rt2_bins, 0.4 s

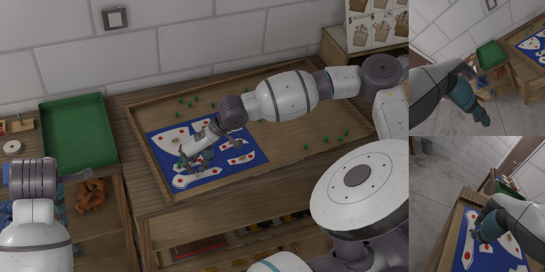R 688 121 53, 0 0 -100, 31 95 0, 4, tips 22 41 153, 24 75 155, 9 55 93. L 561 563 310, 0 0 -100, -100 0 0, 119, tips 21 14 152, 30 -130 154, 6 -130 154. Base. Camera -179 544 1221, 61 -32 -72, -45 -89 1

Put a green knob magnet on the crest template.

0 128 128 117 128 128 128 255 127 131 128 128 123 128 128 128 128 128 128 128 128 128 128 0 128 128 128 128 128 128 128 128 128 128 128 128
